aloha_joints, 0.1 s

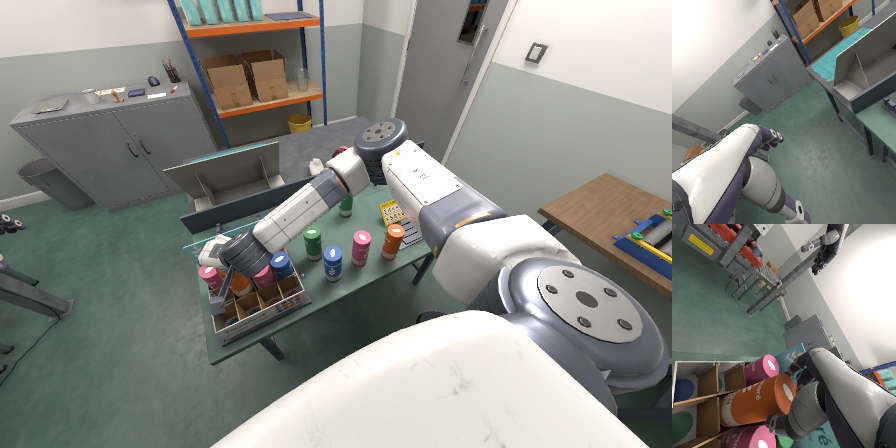R joints 86 20 -111 111 25 -59 69, 519 41 213, 29 -8 -95, 71 68 16, 36, tips 14 11 124, 15 79 125, 6 45 62, -10 43 56, -22 42 51. L joints 85 51 -78 68 -107 61 -162, 713 396 350, 0 0 -100, -100 0 0, 96, tips 15 12 123, 21 -106 124, 4 -106 125, -13 -107 122, -28 -104 102. Torso joints 827. Base. Camera 116 -41 735, 55 -35 -76, -53 -85 0
[1.482, 0.898, -1.360, 1.186, -1.865, 1.062, -2.825, 1.00, 0.015, 0.012, 0.123, 0.021, -0.106, 0.124, 0.004, -0.106, 0.125, -0.013, -0.107, 0.122, -0.028, -0.104, 0.102, 1.496, 0.358, -1.938, 1.933, 0.438, -1.033, 1.208, 0.37, 0.014, 0.011, 0.124, 0.015, 0.079, 0.125, 0.006, 0.045, 0.062, -0.010, 0.043, 0.056, -0.022, 0.042, 0.051, 0.827, 0.000, 0.000, 0.000]

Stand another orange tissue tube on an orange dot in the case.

[1.480, 0.897, -1.361, 1.186, -1.866, 1.059, -2.825, 1.00, 0.015, 0.012, 0.123, 0.021, -0.106, 0.124, 0.004, -0.106, 0.125, -0.013, -0.107, 0.122, -0.028, -0.104, 0.102, 1.460, 0.348, -1.959, 1.904, 0.390, -1.017, 1.229, 0.21, 0.015, 0.024, 0.124, 0.016, 0.067, 0.124, 0.006, 0.044, 0.063, -0.010, 0.043, 0.056, -0.022, 0.042, 0.051, 0.829, 0.000, 0.000, 0.000]
